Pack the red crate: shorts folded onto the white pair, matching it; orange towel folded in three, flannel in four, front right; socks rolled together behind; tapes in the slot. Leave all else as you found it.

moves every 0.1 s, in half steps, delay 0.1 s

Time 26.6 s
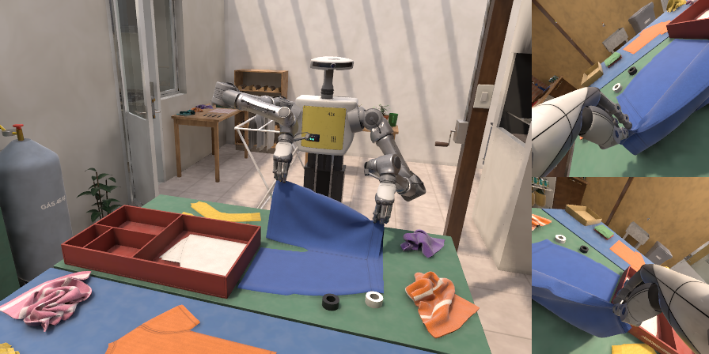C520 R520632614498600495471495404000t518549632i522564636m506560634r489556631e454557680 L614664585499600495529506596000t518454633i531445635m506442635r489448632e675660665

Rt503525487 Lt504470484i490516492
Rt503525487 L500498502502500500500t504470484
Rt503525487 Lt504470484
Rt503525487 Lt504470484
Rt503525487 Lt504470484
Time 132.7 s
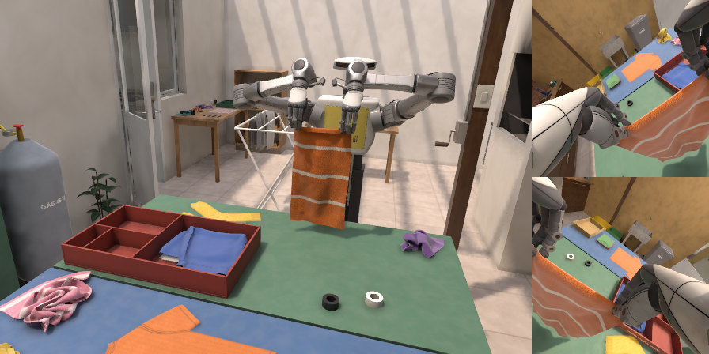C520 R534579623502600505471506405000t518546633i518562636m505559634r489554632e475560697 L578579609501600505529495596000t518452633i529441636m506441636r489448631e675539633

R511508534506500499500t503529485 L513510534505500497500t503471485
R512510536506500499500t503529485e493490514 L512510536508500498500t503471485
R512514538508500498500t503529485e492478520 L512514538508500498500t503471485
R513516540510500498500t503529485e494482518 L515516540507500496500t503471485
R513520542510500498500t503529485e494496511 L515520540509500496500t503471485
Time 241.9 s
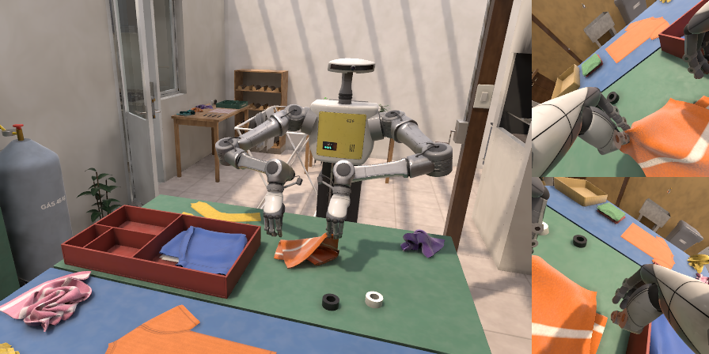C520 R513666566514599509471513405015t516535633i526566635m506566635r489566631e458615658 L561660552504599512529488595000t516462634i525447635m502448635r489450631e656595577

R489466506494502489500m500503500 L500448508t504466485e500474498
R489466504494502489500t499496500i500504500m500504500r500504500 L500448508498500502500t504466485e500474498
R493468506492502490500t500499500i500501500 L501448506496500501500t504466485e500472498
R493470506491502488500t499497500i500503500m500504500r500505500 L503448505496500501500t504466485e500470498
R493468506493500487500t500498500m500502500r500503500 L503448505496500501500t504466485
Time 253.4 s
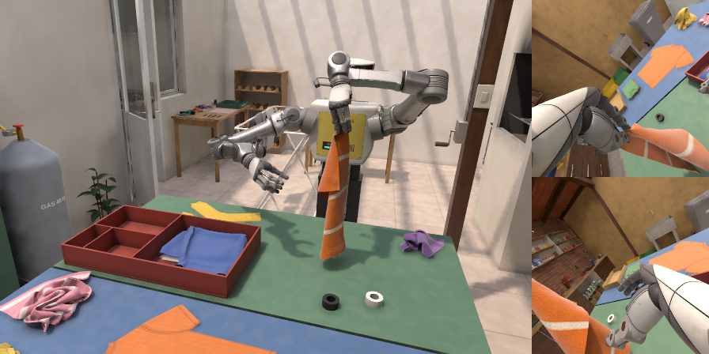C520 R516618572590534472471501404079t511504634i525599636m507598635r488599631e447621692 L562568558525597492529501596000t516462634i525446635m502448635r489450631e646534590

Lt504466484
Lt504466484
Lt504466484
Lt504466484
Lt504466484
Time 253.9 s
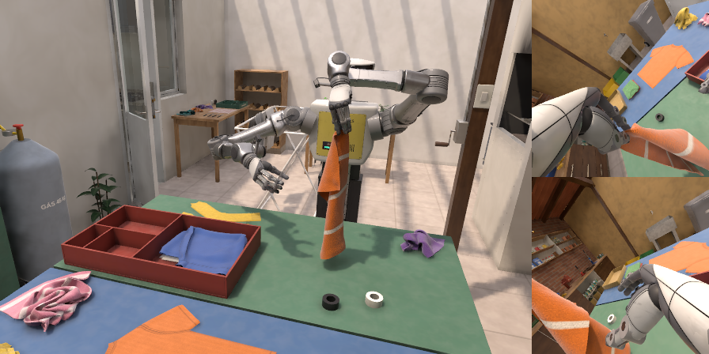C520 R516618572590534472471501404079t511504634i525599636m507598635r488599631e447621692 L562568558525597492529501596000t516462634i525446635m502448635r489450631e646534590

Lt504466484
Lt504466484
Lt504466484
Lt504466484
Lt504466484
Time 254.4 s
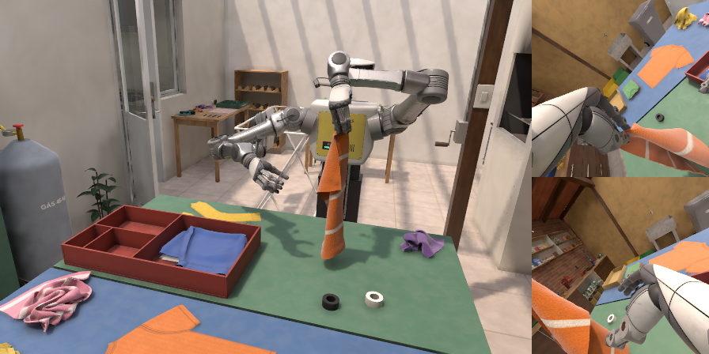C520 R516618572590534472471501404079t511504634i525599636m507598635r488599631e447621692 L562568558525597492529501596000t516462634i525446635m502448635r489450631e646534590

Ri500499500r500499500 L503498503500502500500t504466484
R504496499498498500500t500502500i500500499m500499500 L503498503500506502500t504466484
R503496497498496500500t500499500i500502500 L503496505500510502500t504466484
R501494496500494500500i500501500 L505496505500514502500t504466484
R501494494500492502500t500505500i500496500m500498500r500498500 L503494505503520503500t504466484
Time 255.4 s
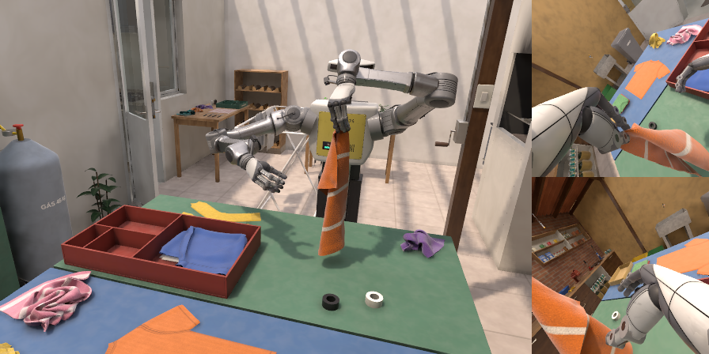C520 R515617569593534484483500402073t511507634i524596636m507595635r488595631e445612686 L562567560518598487557500582000t517462634i525446636m502448635r489450631e655538588

R500492492500490502500t500501500i500498500m500497500r500498500e507504476 L504494507503528503500t504466485
R501492494500490500500t500501500i500499500e509508476 L504496507503526503500t504466485
R501492494500490500500t500510500i500494500m500497500r500498500e511512475 L504494507503526503500t504466485
R501492494500490502500t500501500i500499500m500499500e511510475 L504496507505528503500t504466485
R501492494498490502500t500501500i500498500m500498500r500498500e511508473 L504496507505528503500t504466484
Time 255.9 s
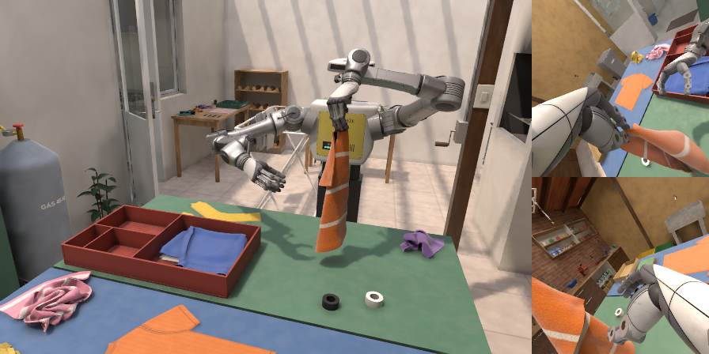C520 R514615567594534493492500400062t512513634i524591636m507591636r488592631e447613681 L561566561512598486576500565000t517462634i525446636m502448635r489450631e661541587

R501492496498490500500t500498500m500499500 L504496507503526503500t504466484
R501492496500490500500t500501500i500498500m500498500r500498500 L504496507503526503500t504467484
R502492498500490500500t500504500 L504496507504528501500t504467485
R502492498500490500500t500500499 L503496505504528501500t504467485
R502492498500490500500t500500499m500499500r500499500 L501498506505526503500t504467485
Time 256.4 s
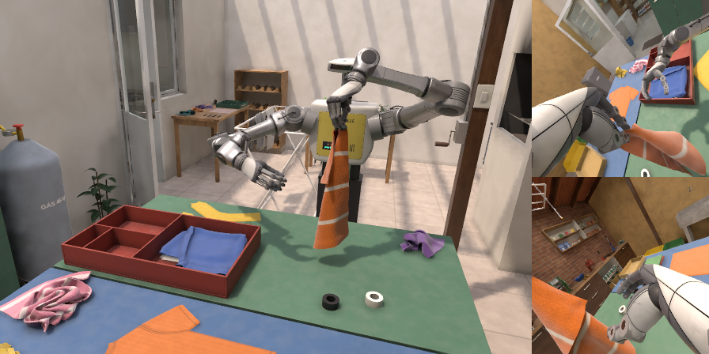C520 R514614566594534501502500400060t513514634i524590636m507589636r488590631e449615676 L561566563507599486590500544000t517461634i525446636m502448635r489450631e664545586

R504494499500490500500t500505500i500496500m500497500r500498500 L502498508505526503500t504467485
R504492501500490502500t500501501i500498500m500499500 L504498507504526501500t504467485
R506492501500490500500t500503501m500499500 L504498507504528501500t504467485
R508492498500490500500t500499500i500499500 L502498508504528501500t504467485
R508494498500490500500m500499500r500499500 L502498508504526501500t504467485
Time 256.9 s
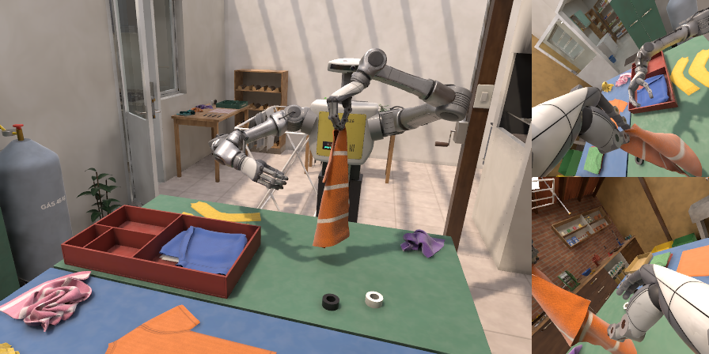C520 R515612565593534510511500401056t513516635i524588636m506588636r488588631e451616671 L561565564502599489598500520000t517461634i525446636m502448635r489450631e665549585

R508494498500490502500 L502498508504526501500t504467485
R512492497500490500500t500501500r500498500 L502498508504528501500t504467485
R512490497500492500500t500501500i500499500m500499500r500499500 L503498505504528501500t504467485
R514492497500492500500r500499500 L503498505504526501500t504467485e489510494
R514494497500490500500m500499500r500499500 L502498508504526501500t504467485
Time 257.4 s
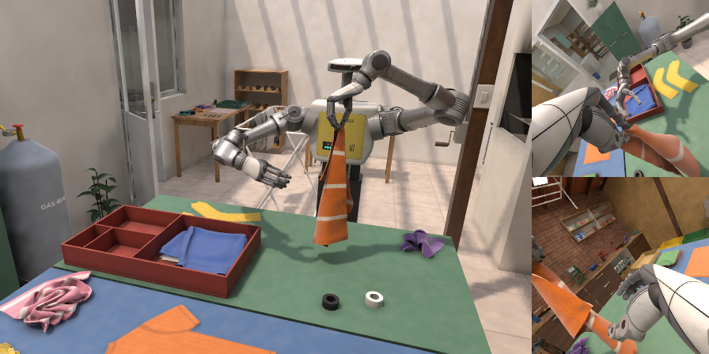C520 R517611565592534518519500402054t513516634i524586636m506586636r489587632e454615666 L561566566499600492600500495000t517461634i525446636m502448635r489450631e664552583

R516492497498490500500t500502500i500499500 L502498508504526499500t504467485
R516492497498492502500t500506499i500496499m500498499 L502498508504528499500t504467485
R516494497500492502500t500501500i500499500m500499500r500499500 L502498508504528499500t504467485
R516494497500492500500m500499500 L502498508506526499500t504467485
R518492496500490500500t500498500i501500500r500499500 L502498508506526499500t504467485
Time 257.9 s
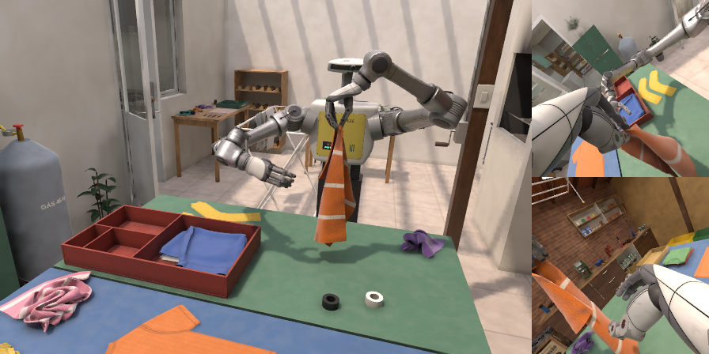C520 R521610563590534526528500404051t513518634i524585636m506585635r489585632e457615660 L560565567498600496595501470000t517461634i525446636m502448635r489450631e659555582

R520492496500490500500i500499500 L502498508503528497500t504467485
R518492496500492500500 L501498506503526497500t504467485
R516494499500494500500 L501498506503522497500t504467485
R512496499500494500500m500499500r500499500 L502498508502518498500t504467485
R510496500t500501500 L501498506502512500500t504467485
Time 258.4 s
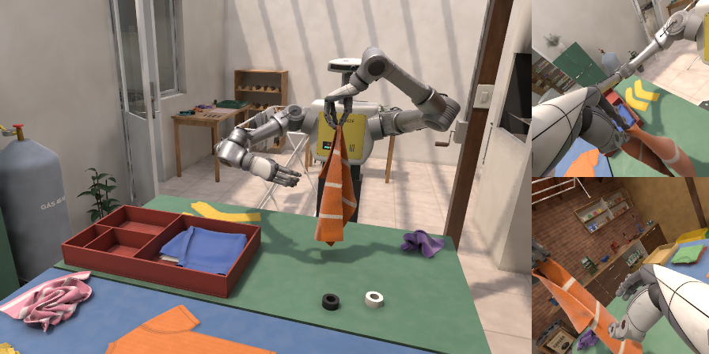C520 R524609562588534533535500406050t513517634i525584636m506584635r489585632e460614655 L560566569500600500587500450000t517461634i525446636m502448635r489450631e652556581

R508494500500498500500 L503498503502508500500t504467485
L505498503t504467485
Lt504467485
Lt504467485
Lt504467485
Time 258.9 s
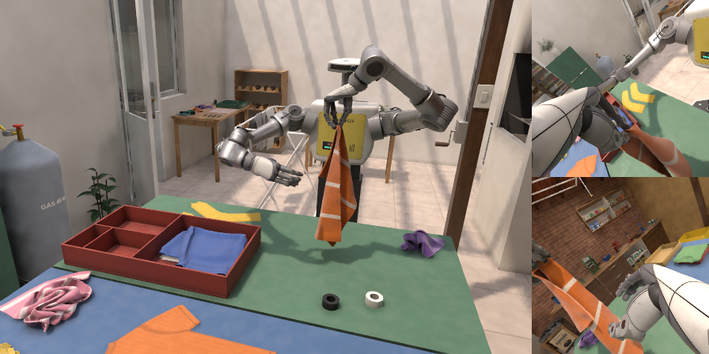C520 R525608562588534534536500407049t513518634i524584636m506584635r489584632e461614654 L560566569500600500585500447000t517461634i525446636m502448635r489450631e651556580

Lt504467485
Lt504467485
R502500502 Lt504467485
Lt504467485
Lt504467485
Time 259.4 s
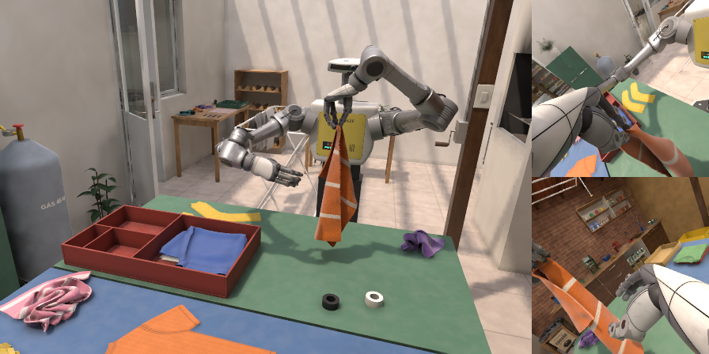C520 R525609562588534534536500407049t513518634i524584636m506584635r489584632e461614654 L560566569500600500585500447000t517461634i525446636m502448635r489450631e651556580

Lt504467485
Lt504467485
Lt504467485
Lt504467485
Lt504467485
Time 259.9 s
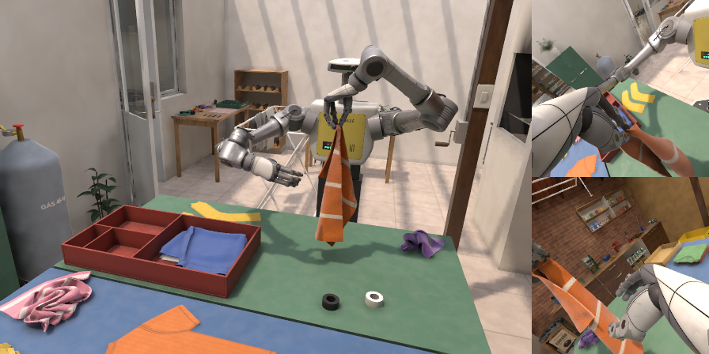C520 R525609562588534534536500407049t513518634i524584636m506584635r489584632e461614654 L560566569500600500585500447000t517461634i525446636m502448635r489450631e651556580

Lt504467485
Lt504467485
R500498502 Lt504467485
Lt504467485
Lt504467485
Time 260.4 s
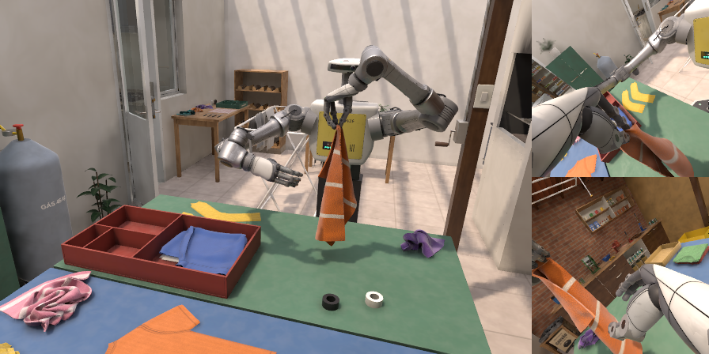C520 R525609562588534534536500407049t513518634i524584636m506584635r489584632e461614654 L560566569500600500585500447000t517461634i525446636m502448635r489450631e651556580

Lt504467485
Lt504467485
Lt504467485
Lt504467485
Lt504467485
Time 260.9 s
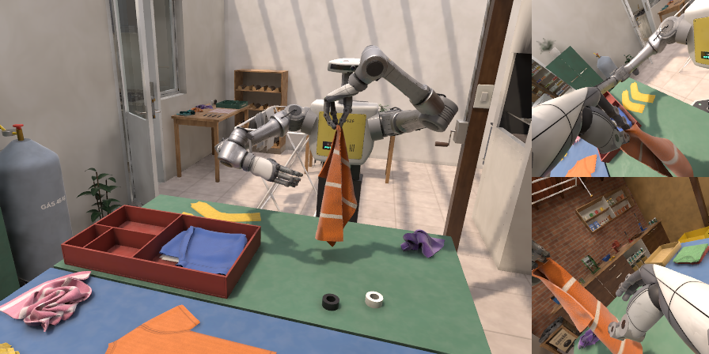C520 R525609562588534534536500407049t513518634i524584636m506584635r489584632e461614654 L560566569500600500585500447000t517461634i525446636m502448635r489450631e651556580

Lt504467485
Lt504467485
Lt504467485
Lt504467485
Lt504467485
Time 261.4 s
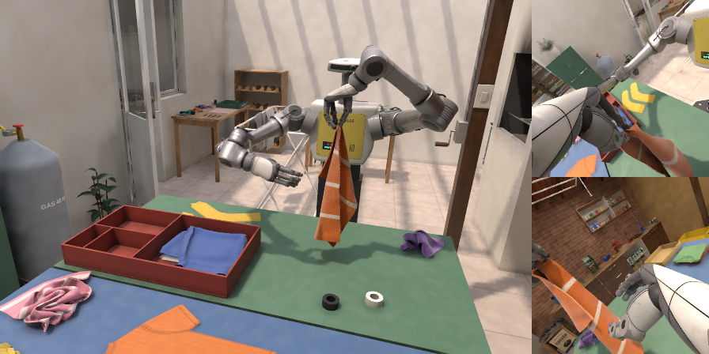C520 R525609562588534534536500407049t513518634i524584636m506584635r489584632e461614654 L560566569500600500585500447000t517461634i525446636m502448635r489450631e651556580

Lt504467485
R505498503 Lt504467485
R507498505 Lt504467485
R509500504 Lt504467485
R513502505502500498500 Lt504467485
R518502508501500496500 Lt504467485
R521502510501500496500 Lt504467485
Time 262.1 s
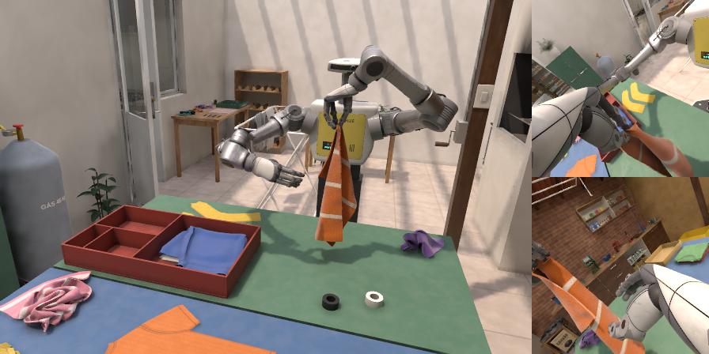C520 R527609563588532534536500407049t513518634i524584636m506584635r489584632e461616654 L560566569500600500585500447000t517461634i525446636m502448635r489450631e651556580

R521504510501500496500 Lt504467485
R521506510503500493500 Lt504467485
R521504510 Lt504467485
R518502508501500496500 Lt504467485
R516502507e503504497 Lt504467485
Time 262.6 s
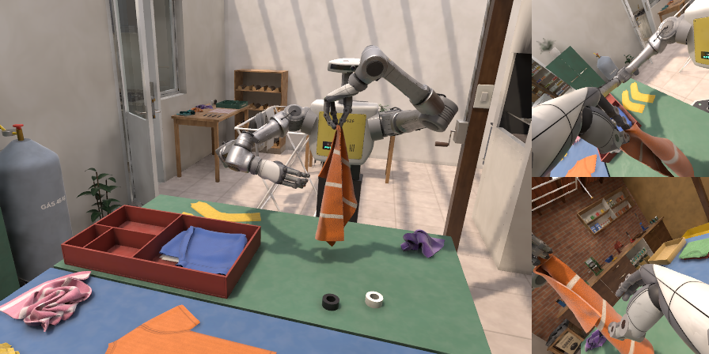C520 R532610565590528534536500407049t513518634i524584636m506584635r489584632e462619656 L560566569500600500585500447000t517461634i525446636m502448635r489450631e651556580

R511502506502500498500e502500498 Lt504467485
R507500505 Lt504467485
Lt504467485
Lt504467485
Lt504467485
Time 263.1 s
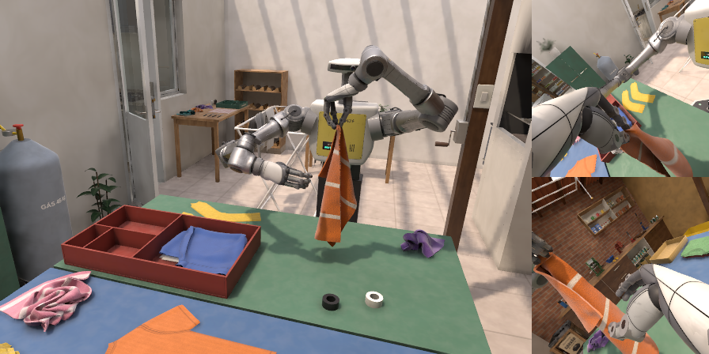C520 R534611565590527535536500407049t513518634i524584636m506584635r489584632e461619656 L560566569500600500585500447000t517461634i525446636m502448635r489450631e651556580

Lt504467485
Lt504467485
R506498501500496498500 Lt504467485
R510498500501492496500i500499500m500499500r500499500 Lt504467485
R514496499501488496500t500503500i500498500 L502498502t504467485
R518496498501484496500t500500501i500499500 Lt504467485
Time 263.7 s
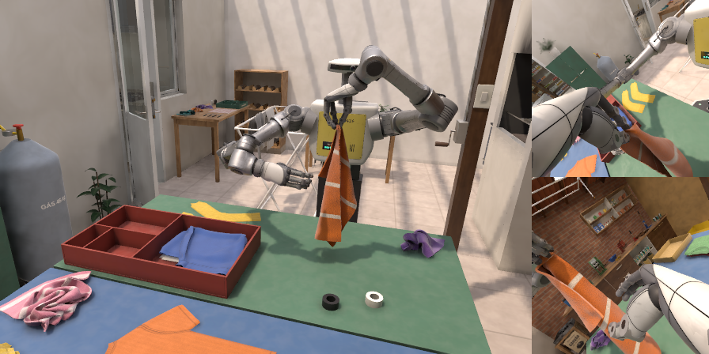C520 R535611565589524539541500409048t513519634i524583636m506583635r489584632e464620653 L560565569500600500585500447000t517461634i525446636m502448635r489450631e651556580

R520496500503478493500t500501500i500499500r500498500 Lt504467485
R524496499505476493500t500505499i500496499m500498499r500497500 Lt504467485
R527496500505476493500t500502500i500498500m500498500 Lt504467485
R525496503503478495500t500504500i500498500m500499500 Lt504467485
R524498505503484495500t500499500i501500500 Lt504467485
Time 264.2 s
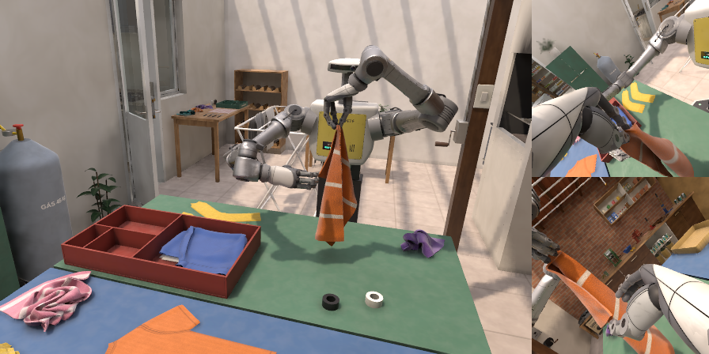C520 R540610565580517558559500419042t514522634i524580635m506581635r489581632e473619643 L560566569500600500585500447000t517461634i525446636m502448635r489450631e651556580

R522498508503486495500m500499500 Lt504467485
R522498508503490497500t500499500 Lt504467485
R522496508503494497500 Lt504467485
R521496512503496497500 Lt504467485
R522496516502496498500i499500500 Lt504467485
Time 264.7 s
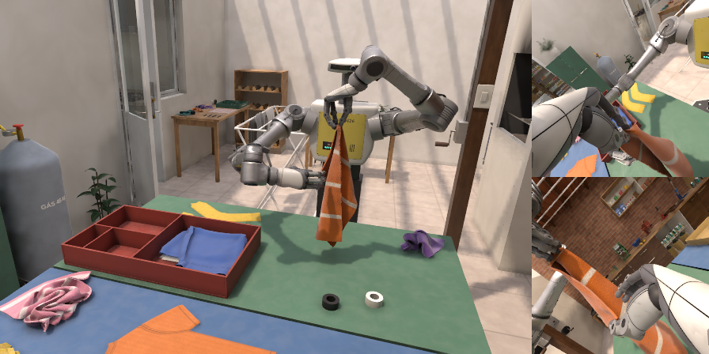C520 R546610567575512565565500424042t514522634i525580635m506580635r489581632e477620639 L560565569500600500585500447000t517461634i525446636m502448635r489450631e651556580

R522496518502496498500 Lt504467485
R520498518503496497500 Lt504467485
R521498520 Lt504467485
R521498522502498498500 Lt504467485
R517498523 Lt504467485
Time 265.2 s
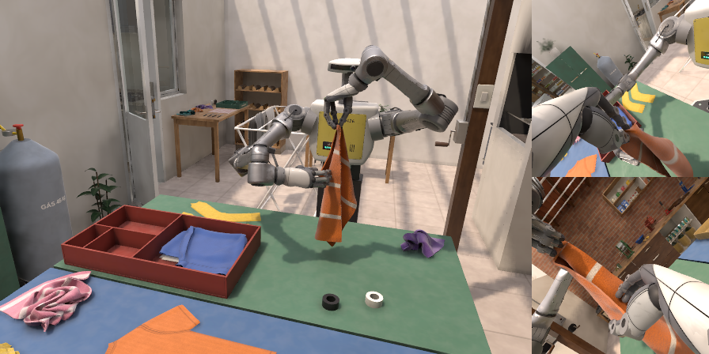C520 R551609572573509567568500426042t514522634i524580635m506580635r489581632e477623641 L560565569500600501585500447000t517461634i525446636m502448635r489450631e651556580

R515498521 Lt504467485
R512498516e497500503 Lt504467485
R509498512 Lt504467485
R506498509 Lt504467485
Lt504467485
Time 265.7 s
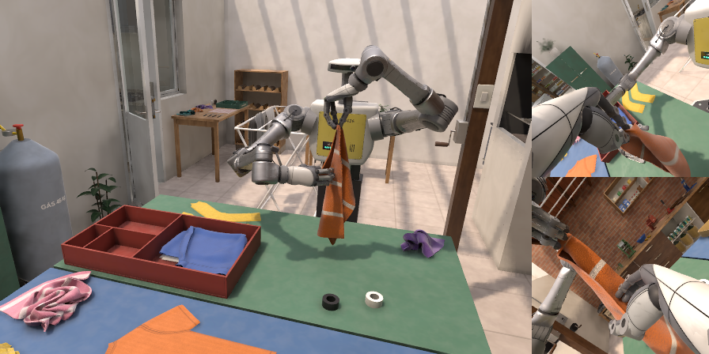C520 R554609576573509567568500426042t514522634i524580635m506580635r489581632e476624643 L560565569500600501585500447000t517461634i525446636m502448635r489450631e651556580

Lt504467485
Lt504467485
Lt504467485
Lt504467485
Lt504467485
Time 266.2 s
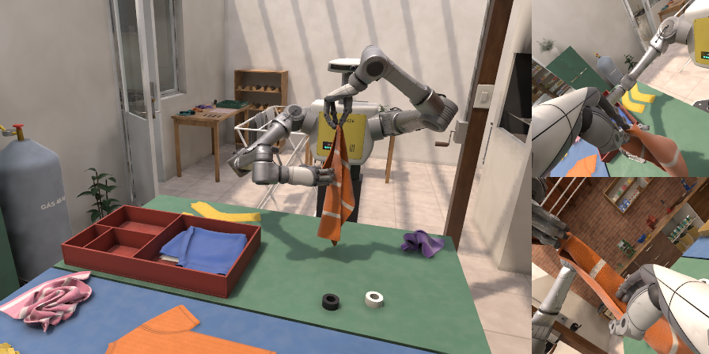C520 R554609576573509567568500426042t514522634i524580635m506580635r489581632e476624643 L560565569500600500585500447000t517461634i525446636m502448635r489450631e651556580

Lt504467485
Lt504467485
Lt504467485
Rr500499500 Lt504467485
Rt501504500i500497500m500496500r500495500 Lt504467485
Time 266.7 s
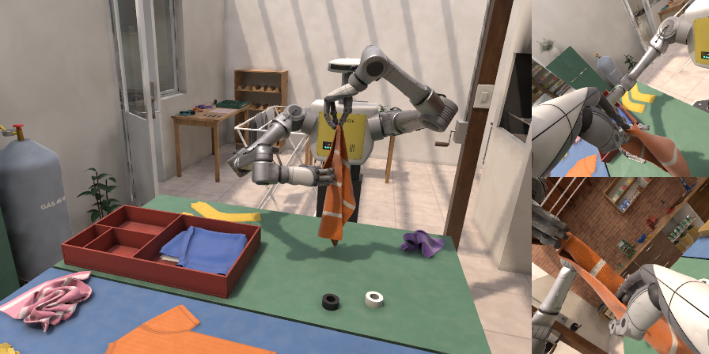C520 R554609576573509567568500426042t514522634i524580635m506580635r489580632e476624643 L560565569500600500585500447000t517461634i525446636m502448635r489450631e651556580

Ri500496500r500494500 Lt504467485
Rt501504500i500496500m500495500r500494500 Lt504467485
Rt501503500i500496500m500495500r500494500 Lt504467485
Rt501503500i500496500m500495500r500494500 Lt504467485
Rt501503500i500496500m500495500r500494500 Lt504467485
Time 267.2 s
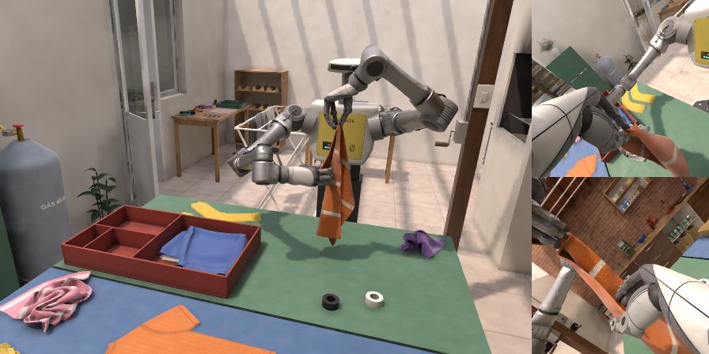C520 R554609576573509567568500426029t515527634i524573635m506572635r489571632e476624643 L560565569500600500585500447000t517461634i525446636m502448635r489450631e651556580

Rt501503500i500496500m500495500r500494500 Lt504467485
Rt501503500i500496500m500495500r500494500 Lt504467485
Rt501503500i500496500m500495500r500494500 Lt504467485
Rt501504500i500496500m500495500r500494500 Lt504467485
Ri500496500m500495500r500494500 Lt504467485
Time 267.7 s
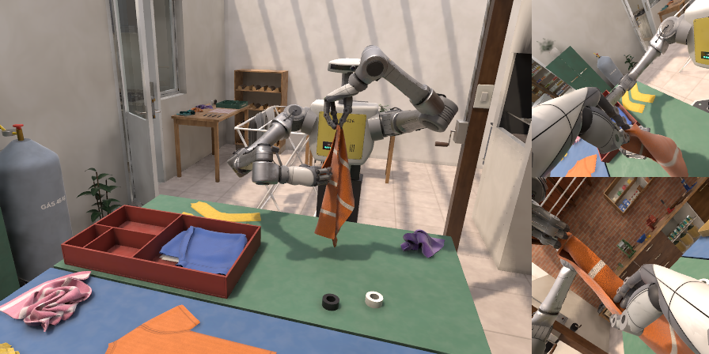C520 R554609576573509567568500426018t516532634i524567635m506564635r489561632e476624643 L560565569500600500585500447000t517461634i525446636m502448635r489450631e651556580

Rt501504500i500496500m500495500r500494499 Lt504467485
Rt501504500i500496500m500495500r500494499 Lt504467485
Ri500496500m500495500r500494500 Lt504467485
Rt501504500i500496500m500495500 Lt504467485
Ri500495500m500495500 Lt504467485
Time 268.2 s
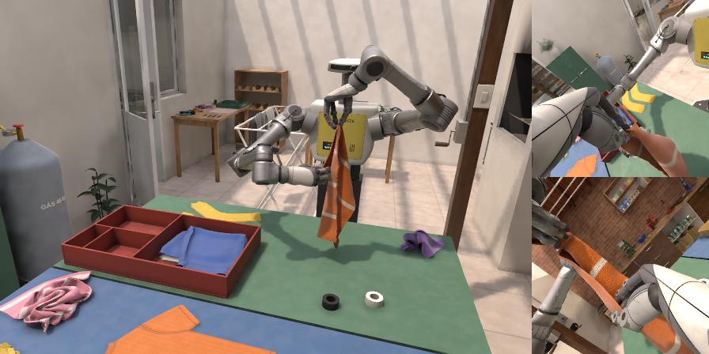C520 R554609576573509567568500426005t516538634i524561635m506557635r489552632e476624643 L560565569500600500585500447000t517461634i525446636m502448635r489450631e651556580

Rt501504501i500495500m500495500 Lt504467485
Rt501504501i500495500m500495500 Lt504467485
Rt501506500i500494499 Lt504467485
Rt501504499i500493498 Lt504467485
Rt502514496i499493498m500494497 Lt504467485
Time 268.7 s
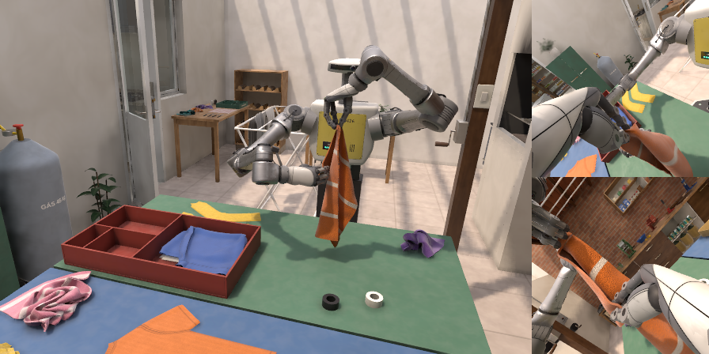C520 R554609576573509567568500426002t516538636i526556636m507554637r489551632e476624643 L560565569500600500585500447000t517461634i525446636m502448635r489450631e651556580

Rt503527490i496487495m499490495 Lt504467485
Rt505539483i495481491m499487493 Lt504467485
Rt505539481i495480490m498487492 Lt504467485
Rt505539481 Lt504467485
Rt505539482i496479490 Lt504467485
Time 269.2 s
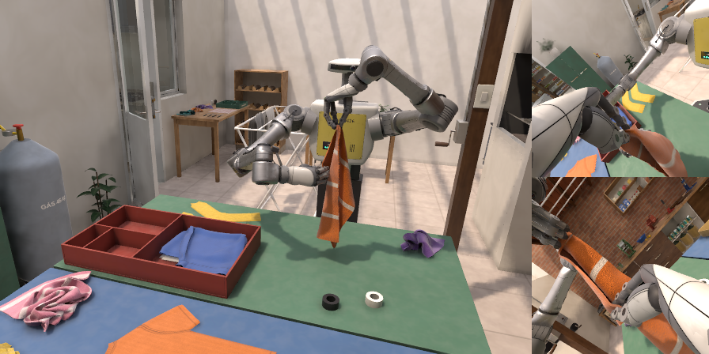C520 R554609576573509567568500426000t517540635i525556636m509554637r489551632e476624643 L560566569500600500585500447000t517461634i525446636m502448635r489450631e651556580

Rt505538482m496487493 Lt504467485
Rt505538482 Lt504467485
Rt505538482i494481491 Lt504467485
Rt505538482 Lt504467485
Rt505538482 Lt504467485
